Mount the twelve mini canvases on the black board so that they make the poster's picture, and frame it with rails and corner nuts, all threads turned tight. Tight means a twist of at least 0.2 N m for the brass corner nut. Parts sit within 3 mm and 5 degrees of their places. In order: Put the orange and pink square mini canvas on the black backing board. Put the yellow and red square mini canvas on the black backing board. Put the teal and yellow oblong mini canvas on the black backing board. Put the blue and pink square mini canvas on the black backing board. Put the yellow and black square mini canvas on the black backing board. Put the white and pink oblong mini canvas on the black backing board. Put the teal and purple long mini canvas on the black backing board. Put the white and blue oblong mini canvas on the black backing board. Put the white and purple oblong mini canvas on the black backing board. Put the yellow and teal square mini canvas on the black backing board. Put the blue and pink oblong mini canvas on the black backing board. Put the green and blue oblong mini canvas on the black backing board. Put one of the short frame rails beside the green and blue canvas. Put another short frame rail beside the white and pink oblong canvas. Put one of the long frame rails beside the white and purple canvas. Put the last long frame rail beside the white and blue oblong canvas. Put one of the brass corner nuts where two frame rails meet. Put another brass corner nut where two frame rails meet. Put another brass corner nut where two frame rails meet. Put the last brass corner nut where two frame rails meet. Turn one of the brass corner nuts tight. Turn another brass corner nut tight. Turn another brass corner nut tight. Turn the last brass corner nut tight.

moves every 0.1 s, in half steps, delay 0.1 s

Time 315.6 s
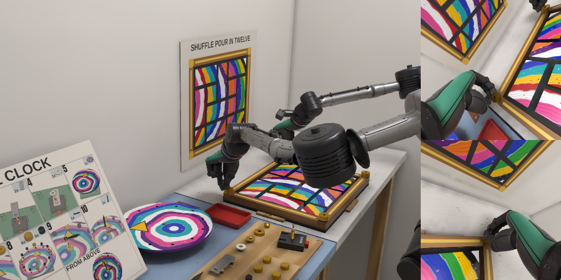C519 R561631616498600504453495588000t528550618i523557625m506557624r490542557l478541551e659569603 L513633544499600503541503409000t507450617i524440625m507444624r490458557l478459551e552571442

R509500491t489470507i501513501m500514501r500499507l501498506 Lt503529507i500489500m500486501r500501507l501502507
Rt487467507i500510501m500511501r500500505 Lt506531507i500490501m499489502r500500505
Rt486473502m500504500 Lt512521503i499496500
Rt494494500r500500502l500500502 Lt506504501i499500500m499499500r500500502l500500501
Rt499504500m500499500 Lt503496500r500500501
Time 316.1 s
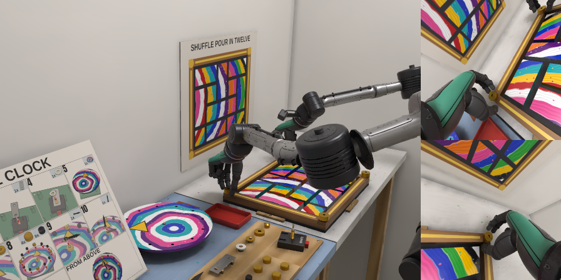C519 R563631615498600504452496588042t513515625i523571626m506572625r490540565l479539558e660569603 L515633543500600502540502409041t515484625i524428625m506429626r490460565l479461559e553571442

R498500498500500500500t503508500 Lt499493500
R500498498t503506500
Rt502504500
hold
Rt500501500 L500498504
